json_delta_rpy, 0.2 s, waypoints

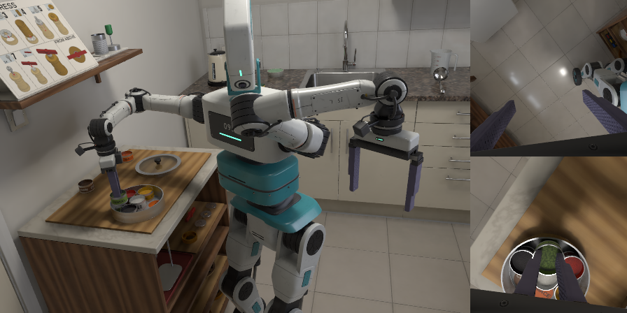R 407 -355 90, 0 0 -100, -52 -86 0, 27. L 138 507 288, 0 0 -100, 0 -100 0, 128. Base. Camera 909 885 811, -59 -68 -44, -72 69 -9

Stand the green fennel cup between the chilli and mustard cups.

{"right": {"position": {"x": -0.9, "y": -0.7, "z": -21.0}, "rotation": {"roll": 0.0, "pitch": 0.0, "yaw": 0.1}, "grip": 0.24}, "left": {"position": {"x": 0.0, "y": -0.1, "z": 0.0}}, "base": {"forward": -0.2, "left": 0.0, "turn_left": 0.0}}
